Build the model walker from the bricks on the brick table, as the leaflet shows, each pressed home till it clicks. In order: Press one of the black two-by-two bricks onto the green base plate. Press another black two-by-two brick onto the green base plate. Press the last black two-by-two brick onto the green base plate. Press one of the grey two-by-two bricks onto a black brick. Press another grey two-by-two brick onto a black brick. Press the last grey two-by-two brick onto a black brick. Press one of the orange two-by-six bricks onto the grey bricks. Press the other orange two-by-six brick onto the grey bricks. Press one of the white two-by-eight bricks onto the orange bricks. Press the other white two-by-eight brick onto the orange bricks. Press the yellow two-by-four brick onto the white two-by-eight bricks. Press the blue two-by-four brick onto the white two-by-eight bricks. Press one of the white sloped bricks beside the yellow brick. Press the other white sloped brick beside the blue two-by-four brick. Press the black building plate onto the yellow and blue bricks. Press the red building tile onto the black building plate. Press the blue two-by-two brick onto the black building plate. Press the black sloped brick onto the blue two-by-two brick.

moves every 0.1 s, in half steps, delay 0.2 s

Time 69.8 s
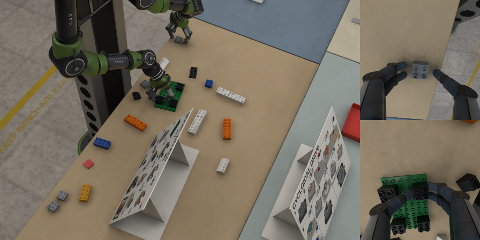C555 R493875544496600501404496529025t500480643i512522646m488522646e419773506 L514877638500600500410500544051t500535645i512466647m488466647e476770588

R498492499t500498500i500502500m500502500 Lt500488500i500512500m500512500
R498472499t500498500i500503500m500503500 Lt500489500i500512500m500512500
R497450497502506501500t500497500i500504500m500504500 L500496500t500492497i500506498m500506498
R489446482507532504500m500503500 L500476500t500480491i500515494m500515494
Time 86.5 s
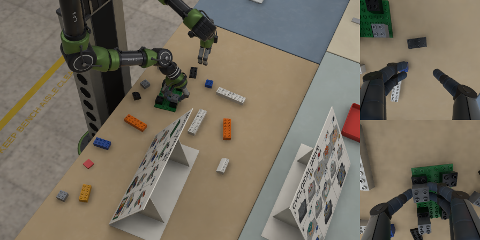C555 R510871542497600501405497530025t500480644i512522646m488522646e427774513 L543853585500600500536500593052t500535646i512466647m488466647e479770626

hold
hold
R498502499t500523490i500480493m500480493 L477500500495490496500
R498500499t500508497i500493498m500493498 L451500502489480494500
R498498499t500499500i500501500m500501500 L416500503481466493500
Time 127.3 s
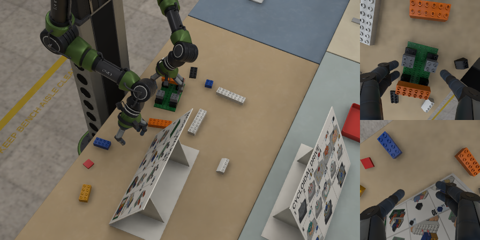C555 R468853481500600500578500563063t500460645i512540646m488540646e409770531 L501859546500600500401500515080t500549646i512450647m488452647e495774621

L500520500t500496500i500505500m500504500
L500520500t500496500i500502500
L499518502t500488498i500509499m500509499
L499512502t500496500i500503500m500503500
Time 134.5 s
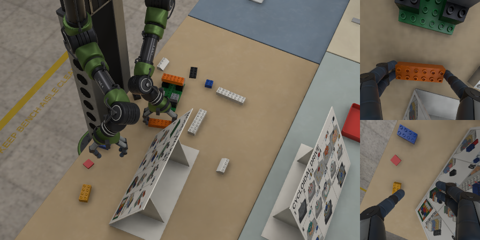C555 R451841455500600500598500519063t500460645i512540646m488540646e426773533 L494876515500600500599500484090t500554645i512446646m488446647e495773587

L521426587503510497500t500462494
L526426608503514499500i500533498
L526434615502514501500
L524444608501514503500
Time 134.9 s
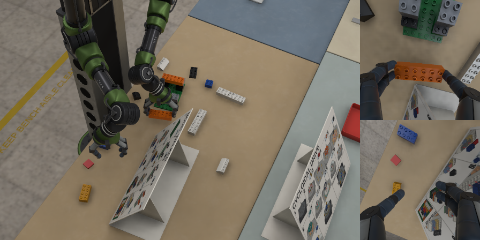C555 R451841455500600500598500519063t500460645i512540646m488540646e426773533 L496865521501600500598499481089t500552645i512446646m488446647e498775600

L519468587499512502500
L514492564499510502500
L508512539499508502500
L504520518
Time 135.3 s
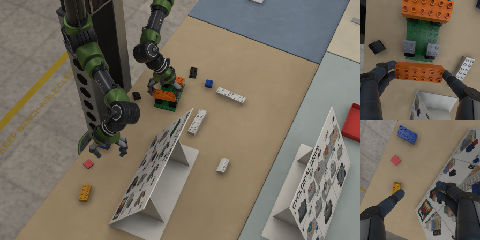C555 R451841455500600500598500519063t500460645i512540646m488540646e426773533 L500856538500600501597500474089t500552645i512446646m488446647e504773621

L502516507
hold
hold
hold
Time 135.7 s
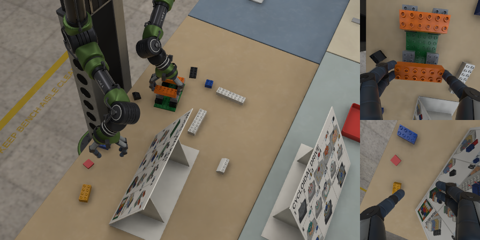C555 R451841455500600500598500519063t500460645i512540646m488540646e426773533 L501858543500600500596501470089t500552645i512446646m488446647e505773626

L499508502
L501518503
L501528503
L500530500
L500526500
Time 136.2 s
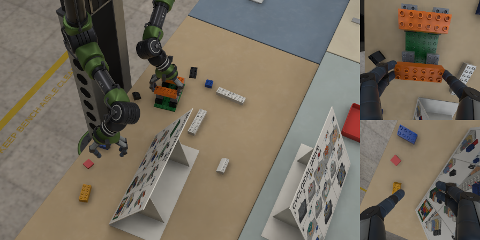C555 R451841455500600500598500519063t500460645i512540646m488540646e426773533 L501859543500600500596501471089t500552645i512446646m488446647e505773625

L500520500
L500514500
L499510502
L497508501
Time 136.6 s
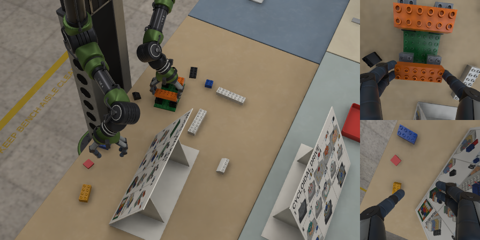C555 R451841455500600500598500519063t500460645i512540646m488540646e426773533 L501864543500600500596501471089t500552645i512446646m488446647e504773624

L499508502
L499508502
L499508502
hold
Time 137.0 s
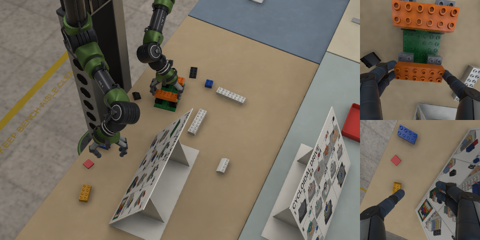C555 R451841455500600500598500519063t500460645i512540646m488540646e426773533 L501865543500600500596500470089t500552645i512446646m488446647e504773623

hold
hold
L499502502t500471497i500525499m500524499
L499498502t500490500i500509500m500508500
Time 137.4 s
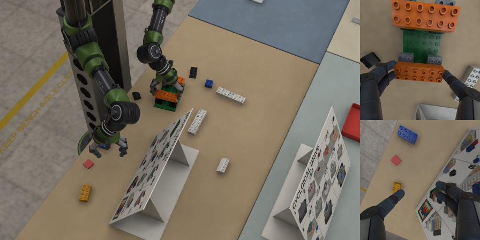C555 R451841455500600500598500519063t500460645i512540646m488540646e426773533 L501865543500600500596500470089t500552645i512446646m488446647e504773623

L499486502t500501500i500499500m500499500
L499472502t500502500i500498500m500498500
L499460502t500503500i500497500m500497500
L499458502t500503500i500496500m500496500
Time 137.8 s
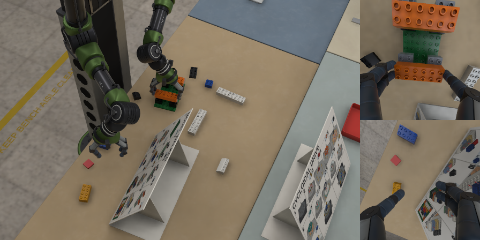C555 R451841455500600500598500519063t500460645i512540646m488540646e426773533 L501864543500600500596500471092t500554645i512444646m488444646e504773623

L499470502t500510500i500492500m500492500
Lt500508500i500496500m500496500
hold
Lt500501500
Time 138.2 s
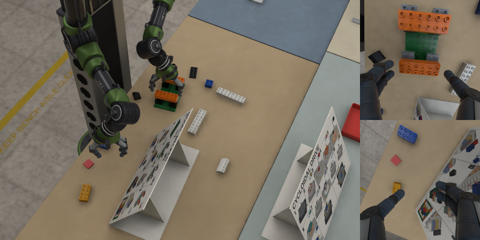C555 R451841455500600500598500519063t500460645i512540646m488540646e426773533 L501858543500600500596501471105t500561645i512438646m488438647e505773626

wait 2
L502502513498516499500t500490500i500509500m500508500
L503504522498530499500t500486500i500513500m500512500
L504504525498530499500t500486500i500513500m500512500
L501504515t500487500i500513500m500512500
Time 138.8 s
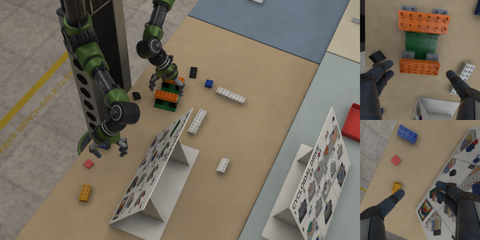C555 R451841455500600500598500519063t500460645i512540646m488540646e426773533 L501858543500600500595500469104t500561645i512440646m488440647e505772626

L500506506t500494500i500511500m500512500
L499512502t500494500i500506500m500505500
L500518500t500496500i500504500m500505500
L500522500t500495500i500503500
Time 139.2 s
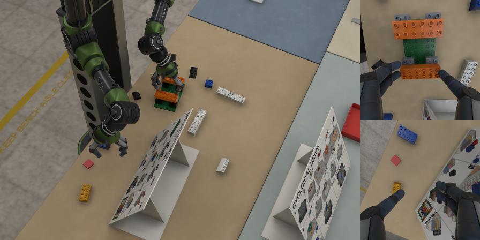C555 R451841455500600500598500519063t500460645i512540646m488540646e426773533 L501859546500600499590500457072t500545645i512456646m488455647e506771631

L500522500t500489499i500509499m500509499
L499522502t500488499i500509499
L499520502t500487499m500510500
Lt500488499i500503500
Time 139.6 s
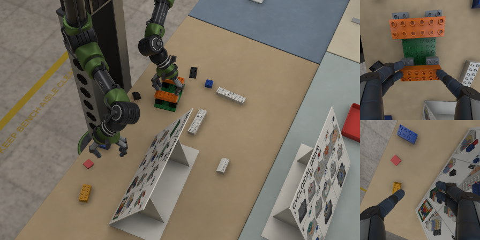C555 R451841455500600500598500519063t500460645i512540646m488540646e426773533 L502861546500600499590500457065t500542645i512462646m488457646e506771630

L497508501t500492500i500499501m500508501
L497496501t500494500i500496501m500507501
L497484501t500496500m500505501
L497474501t500497500i500496500m500504501
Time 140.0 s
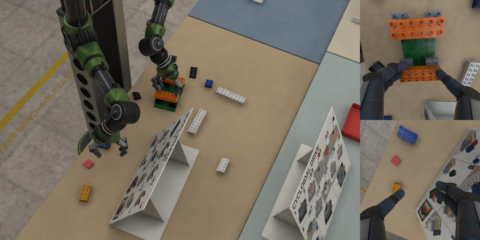C555 R451841456500600500598500519063t500460645i512540646m488540646e426773533 L502861546500600499590500457061t500541645i512468646m488456645e506771630

L498476499t500499500i500496500
L499484502m500504500
L499494502t500501501m500502500
hold
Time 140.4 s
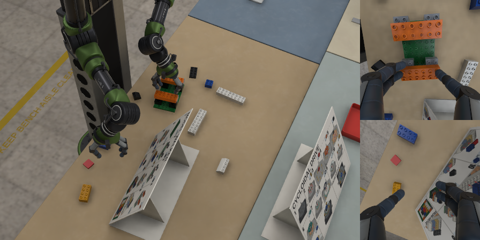C555 R451841455500600500598500519063t500460645i512540646m488540646e425773533 L502859546500600499590500457061t500539645i512463646m488459647e506771631

hold
L504484501500490500500t500504500i500495500m500496500
L512472502501476503500t500512500i500487500m500488500
L529474502501450504500t500520500i500479500m500480500
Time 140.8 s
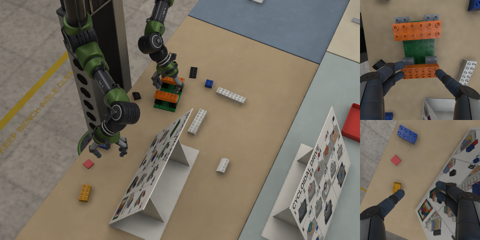C555 R451841455500600500598500519063t500460645i512540646m488540646e426773533 L502858546500600500590500457062t500540646i512461646m488460647e506771631

L546486503500426506500t500524500i500478500m500475500
L563500503500404506500t500522500i500477500m500480500
L573506504500392506500t500515500i500484500m500486500
L582508503499386504500t500508499m500492499
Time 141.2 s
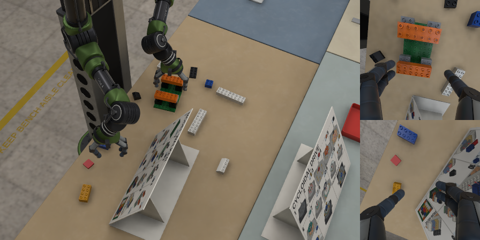C555 R451841455500600500598500519063t500460645i512540646m488540646e426773533 L506854546497600499599503484108t500563646i512439647m488437647e504771631

L585508504497384501500
L589508505498384499500
L591508506499384497500
L595510507499384497500
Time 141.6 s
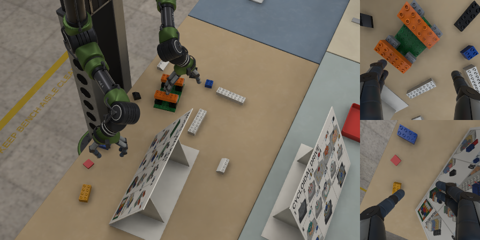C555 R451841455500600500598500519063t500460645i512540646m488540646e426773533 L519856546496600495588506546126t500575645i512426647m488426646e499773624

L597510508498384495500
L599510507497384497500
L600510509497384497500
L602512510498384499500
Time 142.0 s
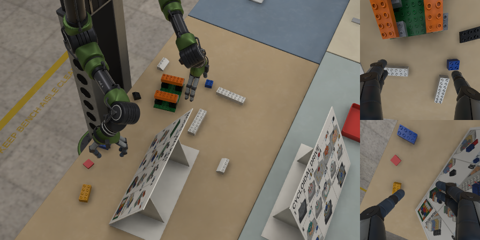C555 R451841455500600500598500519063t500460645i512540646m488540646e426773533 L535857547501600492542507591126t500575645i512426647m488426646e497774613

L602514510500384500500
L602514510499384502500
L598512510501386504500
L589504512502392507500
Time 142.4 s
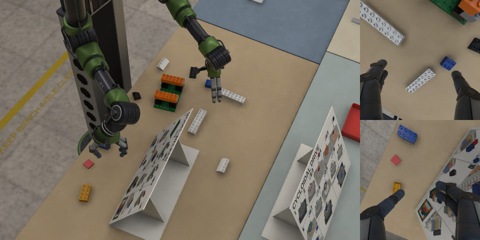C555 R451841455500600500598500519063t500460645i512540646m488540646e426773533 L552860548506600493478508597126t500575645i512426647m488426646e503775602

L578500512505402510500
L561504513504418512500
L547512510504434512500
L527522507504458508500
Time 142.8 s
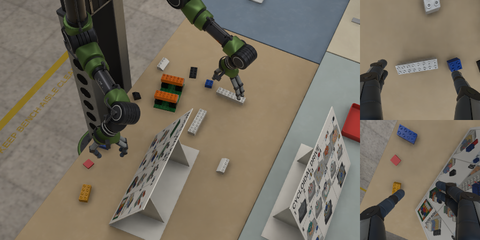C555 R451841455500600500598500519063t500460645i512540646m488540646e425773533 L566861550504600498426505568126t500575645i512426647m488426646e515773593

L513526505
L501522503
L499512502
hold
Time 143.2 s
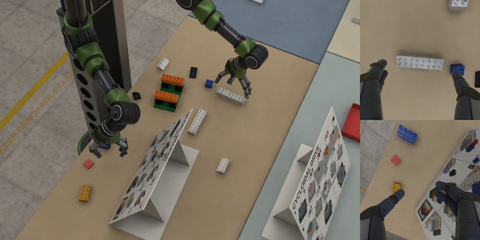C555 R451841455500600500598500519063t500460645i512540646m488540646e425773533 L571865551500600500412500548126t500575645i512426647m488426646e524770588

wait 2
Lt500502500i500498499m500498500
Lt500509496i500491496m500491496
Lt500519489i500481489m500481490
Lt500523484i500476485m500476485
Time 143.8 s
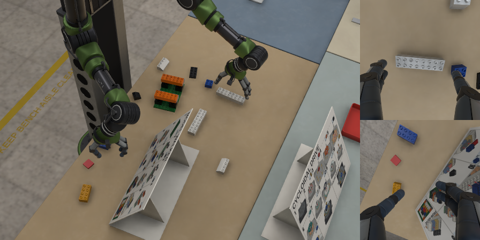C555 R451841455500600500598500519063t500460645i512540646m488540646e425773533 L571866551500600500412500548126t500576645i512426647m488425646e525769588

Lt500519486i500480486m500480486
Lt500511491
Li500495495
hold
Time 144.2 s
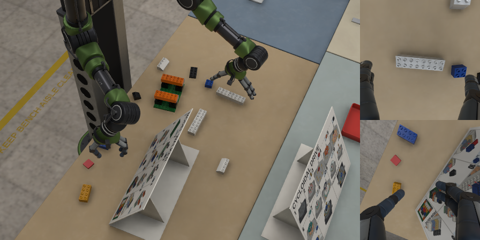C555 R451841455500600500598500519063t500460645i512540646m488540646e425773533 L571866551500600500412500548126t500598631i512403633m488402633e525769588

hold
L498508499t500491506i500509505m500510505
L498518499t500487509i500513509m500514508
L498526499498500499500i500513508
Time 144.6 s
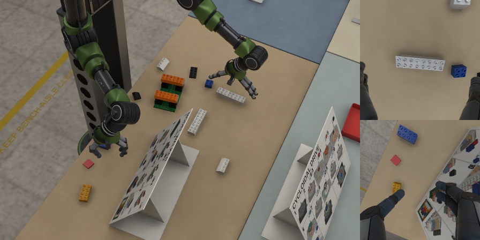C555 R451841455500600500598500519063t500460645i512540646m488540646e425773533 L571866551500600500412500548126t500603627i512398629m488398629e525769588

L497530501t500490507i500511508m500511508
L497536501t500493505m500511508
L499540502t500494504i500506504m500505503
L500536500t500494504i500506503m500505503
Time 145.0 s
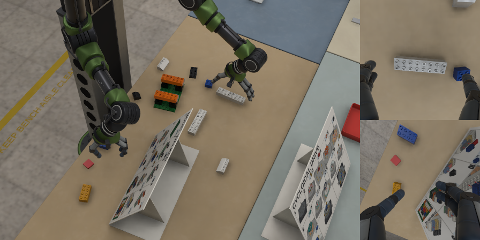C555 R451841455500600500598500519063t500460645i512540646m488540646e425773533 L571869551500600500412500548126t500590636i512412638m488412637e527769586

L499530502t500496502i500505502m500504501
Lt500489505i500510504m500510504
L497508501t500497502i500502501m500501501
Lt500491504i500505502m500505502
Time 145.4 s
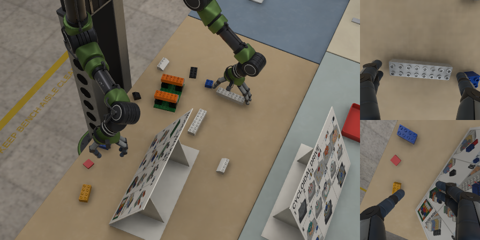C555 R451841455500600500598500519063t500460645i512540646m488540646e425773533 L571875551500600500412500548126t500582641i512419643m488419643e532766583

Lt500503498i500497499m500497499
Lt500504498i500497499
hold
hold
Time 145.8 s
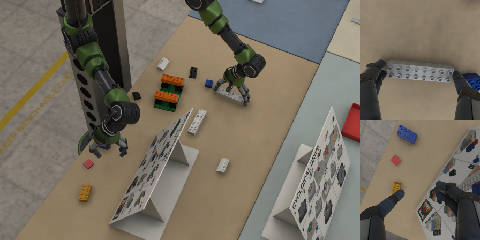C555 R451841455500600500598500519063t500460645i512540646m488540646e425773533 L571877551500600500412500548126t500575645i512424645m488424645e533765582

L499500502t500494503i500507503m500506503
Lt500489503i500511503m500510503
L499500502t500489503
Lt500489501i500511501m500511501
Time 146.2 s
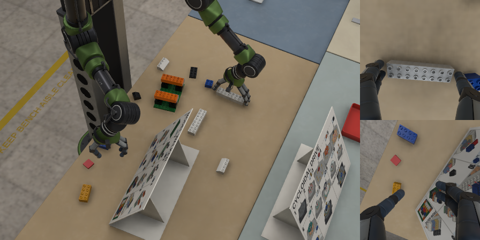C555 R451841455500600500598500519063t500460645i512540646m488540646e425773533 L571877551500600500412500548126t500577644i512424645m488424645e533765582

Lt500493503i500506502m500506502
L499496502t500478506i500517505m500516505
L500482500t500462506i500528506m500527506
L496464501500498500500t500458504i500533505m500532505
L477446499505478498500t500459503i500534504m500533504
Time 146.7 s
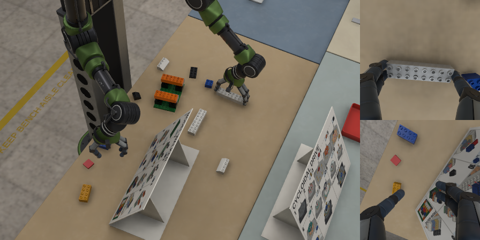C555 R451841455500600500598500519063t500460645i512540646m488540646e425773533 L571877551500600500412500548124t500571645i512430646m488430646e533765582

L452438498508454494500
L417438497510428491500m500534504
L389440496508410488500
L368446497505398485500
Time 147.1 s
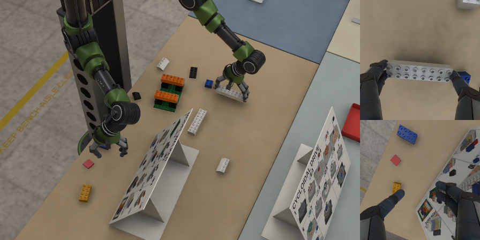C555 R451841455499600500598501519063t500460645i512540646m488540646e425773533 L569870551501600502408501540121t500569646i512430646m488430646e525769587

L359450498501392484500
L354454500498388487500
L353454502493386489500
L352456506489384494500
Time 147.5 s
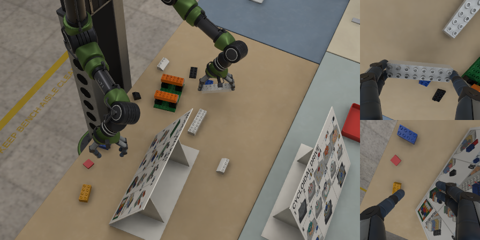C555 R451841455500600500598500519063t500460645i512540646m488540646e425773533 L550861550508599508401509489121t500569646i512430646m488430646e504775602

L353460509486386497500
L363466512482394504500
L377474513478406507500
L405490512478426509500
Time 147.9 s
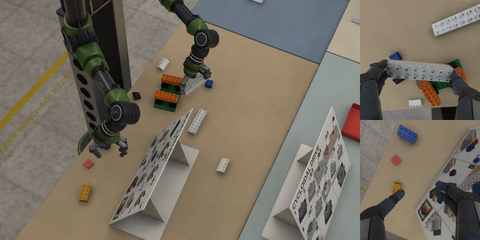C555 R451841455500600500598500519063t500460645i512540646m488540646e426773533 L527854550508599511428513432121t500569646i512430646m488430646e487772624

L432506508480446508500
L460520505487468506500
L480526502492484504500
hold
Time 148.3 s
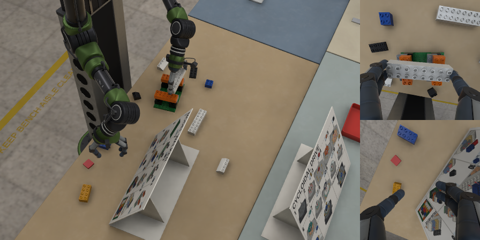C555 R450841455500600500598500519063t500460645i512540646m488540646e426773533 L510852552501600502465503406121t500569646i512430646m488430646e486766642

L498512499
L498504499
hold
hold
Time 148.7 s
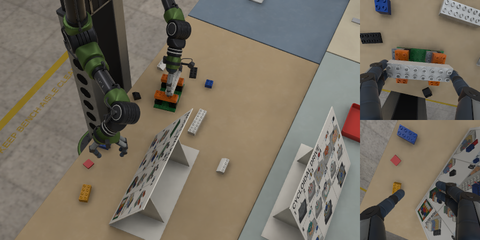C555 R451841455500600500598500519063t500460645i512540646m488540646e426773533 L507855552500600499472499404121t500569646i512430646m488430646e487766644

hold
L500506500
L498514499501500498500
L498518499
L497520501
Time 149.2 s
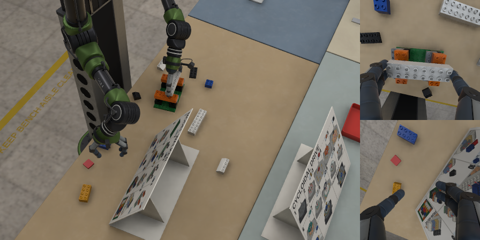C555 R451841455500600500598500519063t500460645i512540646m488540646e426773533 L507856552500600499472499404121t500569646i512430646m488430646e487766644

L497516501
L499514502
L500512500
L500510500
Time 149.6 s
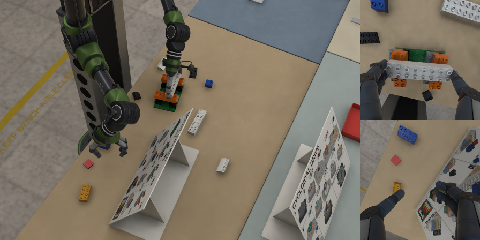C555 R451841455500600500598500519063t500460645i512540646m488540646e426773533 L507859552501600499472499404121t500569646i512430646m488430646e488766643

L500512500
L500516500
L499520502
L499524502t500462503i500536505m500535505
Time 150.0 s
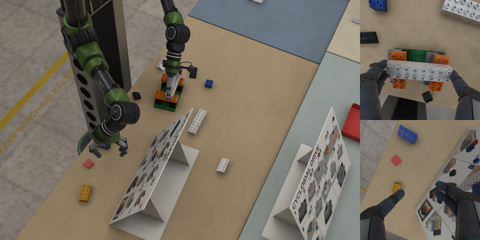C555 R450841455500600500598500519063t500460645i512540646m488540646e426773533 L507860551501600499472499404121t500568646i512430646m488430646e488767643

L499526502
L499526502t500460503i500534505m500533505
hold
hold
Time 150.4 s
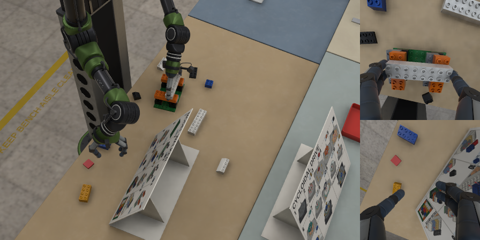C555 R450841456500600500598500519063t500460645i512540646m488540646e426773533 L507861551501600499472499404122t500568646i512429646m488429646e488767642

L499514504
L501504504
L501502504
hold
hold
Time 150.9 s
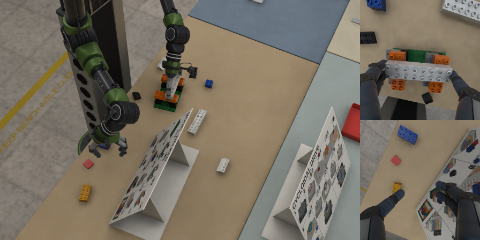C555 R450841455500600500598500519063t500460645i512540646m488540646e426773533 L507861551501600499472499404121t500567646i512428646m488428646e488767642

hold
R492506493499516497500 L499502502t500471504i500526505m500526505
R482514483498534495500 L499500502t500490503i500509503m500508503
R470524471494560494500 L499498502t500501500i500499500m500499500
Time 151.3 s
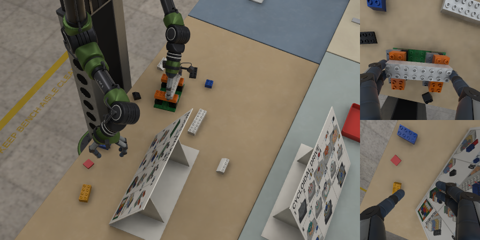C555 R450841455500600500598500519063t500460645i512540646m488540646e425773533 L507861551501600499472499404121t500567646i512429646m488428646e488767642

R461532461492580493500 L499494502t500502500i500498500m500498500
R451538451492598493500 L499476502t500502500i500497500m500497500
R444544447492608493500 L501456496t500503501i500496500m500496500
R441544444492614491500 L517450476506510496500t500512495i500490495m500490495
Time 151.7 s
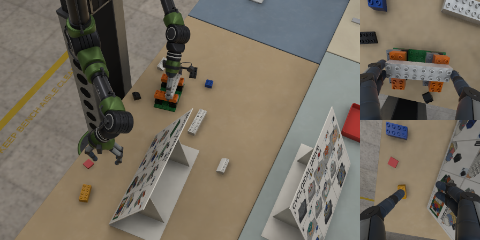C555 R446845450503600496599497486063t500460645i512540646m488540646e429774530 L507860552501600499472499404126t500571645i512426645m488426645e488767642

R439544443492616491500 L538458450511522493500t500511495i500493496m500494496
R439542443492616491500 L562480418513526492500i500496497m500496497
R439542443494614494500 L576500395510524495500
R444538447498608493500 L582520384503516499500
